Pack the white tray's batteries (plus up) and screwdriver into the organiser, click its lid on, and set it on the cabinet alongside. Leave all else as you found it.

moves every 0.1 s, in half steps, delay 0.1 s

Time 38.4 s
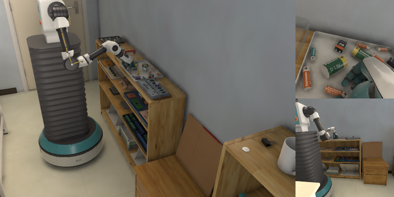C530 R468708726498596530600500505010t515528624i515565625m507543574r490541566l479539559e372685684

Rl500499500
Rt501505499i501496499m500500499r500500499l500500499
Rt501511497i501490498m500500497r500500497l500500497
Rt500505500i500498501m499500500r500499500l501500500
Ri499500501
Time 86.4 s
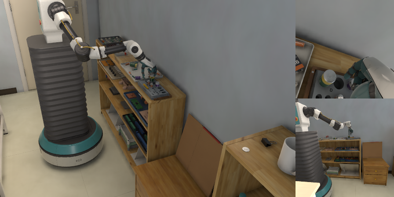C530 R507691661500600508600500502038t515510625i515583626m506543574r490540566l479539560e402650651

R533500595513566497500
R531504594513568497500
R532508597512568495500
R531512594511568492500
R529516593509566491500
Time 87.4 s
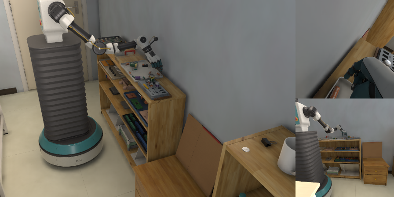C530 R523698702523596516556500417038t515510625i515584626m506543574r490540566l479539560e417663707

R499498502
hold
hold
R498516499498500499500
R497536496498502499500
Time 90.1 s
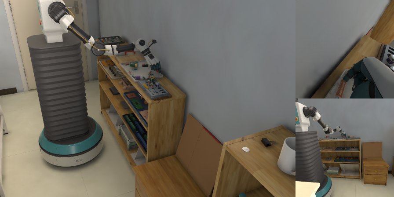C530 R520703706523596518563500422030t515514624i515575625m506543567r490540560l479540554e413666708

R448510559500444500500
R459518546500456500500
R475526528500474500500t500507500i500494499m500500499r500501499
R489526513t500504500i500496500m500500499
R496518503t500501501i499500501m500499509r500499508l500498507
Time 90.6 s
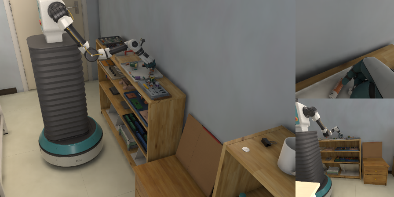C530 R509705719514596525588500452019t515521623i516567624m506544565r490541558l479541552e403675705

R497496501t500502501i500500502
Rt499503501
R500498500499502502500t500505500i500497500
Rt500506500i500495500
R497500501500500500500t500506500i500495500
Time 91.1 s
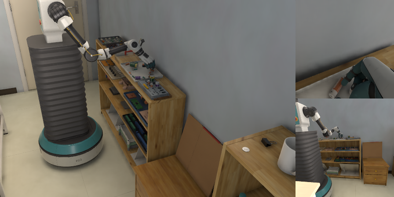C530 R510705719514596525588499453013t515526625i516565626m506543574r490540566l478539559e403675705

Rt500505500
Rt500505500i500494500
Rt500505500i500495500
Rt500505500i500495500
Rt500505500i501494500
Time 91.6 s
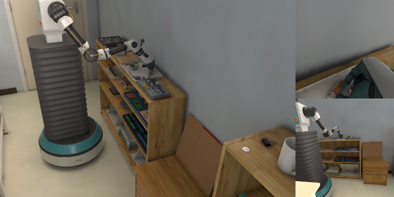C530 R510705719515596525588499453003t515533625i516559626m506543574r490540566l478539559e403675705

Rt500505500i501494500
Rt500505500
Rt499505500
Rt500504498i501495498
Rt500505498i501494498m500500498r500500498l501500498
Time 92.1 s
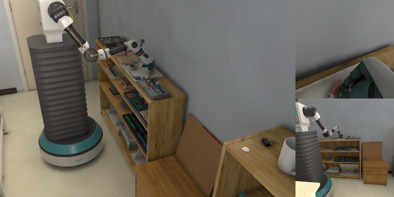C530 R510706719514596525588499453000t515539625i517552626m506543574r490540566l478539559e402675705

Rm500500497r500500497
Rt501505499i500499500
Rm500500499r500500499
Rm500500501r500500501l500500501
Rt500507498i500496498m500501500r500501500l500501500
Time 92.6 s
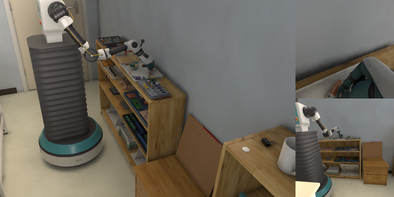C530 R510706719514596525588499453000t515539625i517550625m506543571r490540563l479539557e403675705

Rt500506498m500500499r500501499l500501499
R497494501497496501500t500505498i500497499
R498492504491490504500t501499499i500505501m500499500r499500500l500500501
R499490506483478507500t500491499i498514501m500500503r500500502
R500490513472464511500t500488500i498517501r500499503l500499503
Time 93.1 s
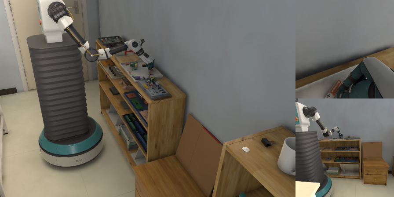C530 R510705719512597522590499457000t515538624i517551625m506543571r490541563l479540557e403675705

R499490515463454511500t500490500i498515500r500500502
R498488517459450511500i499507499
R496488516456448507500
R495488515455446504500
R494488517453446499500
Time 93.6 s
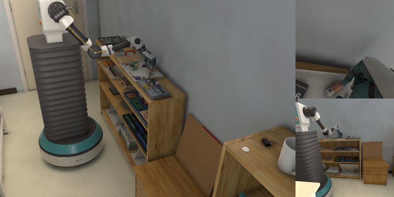C530 R509704721500600496599499490012t515528624i515566625m506544574r490541566l479539560e408671711

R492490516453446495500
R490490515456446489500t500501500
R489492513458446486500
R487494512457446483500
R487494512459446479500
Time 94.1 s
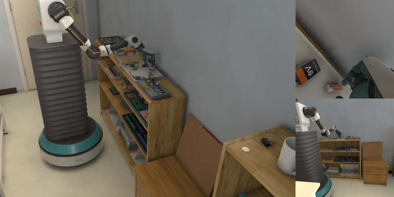C530 R509702723518590460592499539012t515528624i515566625m506544574r490541566l478539560e404673715

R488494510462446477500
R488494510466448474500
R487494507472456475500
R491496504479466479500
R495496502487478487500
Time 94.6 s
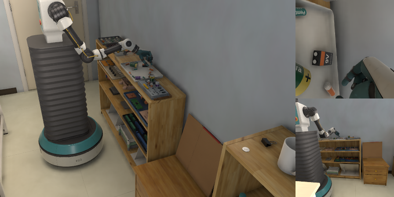C530 R508700725553569451568500573011t515528624i515566625m506544574r490541566l478539560e393680713

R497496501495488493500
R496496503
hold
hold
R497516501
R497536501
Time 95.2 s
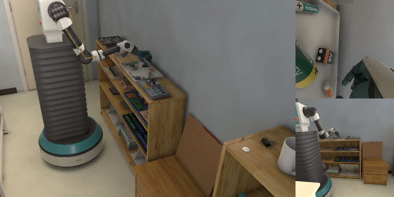C530 R508700725560565453562500578011t515528624i515566625m506544574r490541566l478539560e390682711

R497548501
R497538501
R497522501
hold
hold
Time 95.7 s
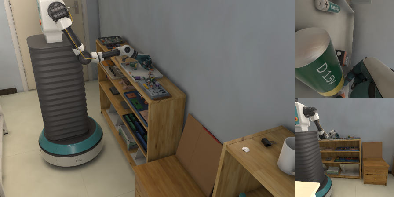C530 R508708725560565453562500578011t515528624i515566625m506544574r490541566l478539560e389682711

R497498501
hold
hold
Rt501504500i500496500
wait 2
Rt501504500i501495500
Ri501495500
Rt501504500i501494500
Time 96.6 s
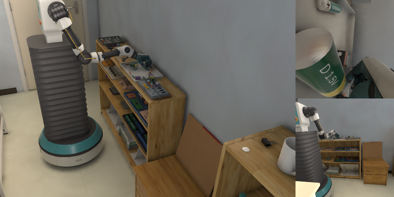C530 R507709725560565453562500578006t515532624i515563626m506544574r490541566l478539560e389682711

Rt500504500i501493499
Rt500502500i501494499
R497500501497500501500t500503499i501494498l500500499
Rt501507498i501491497m500500497r500500497l501500497
hold
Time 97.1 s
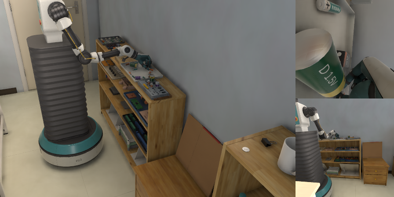C530 R507709726560565453562499578002t515534625i515560626m506544574r490541566l478539560e389682711

R497498501t501508498i501491498m500500497r500500497
R498494499m500500497r500500497l501500497
R497482496502500501500m500500497
R495466488504502504500t501506498i501492497m500500497r500500497
R484456461513510515500t501504499i501494498m500500497r500501498l500501499
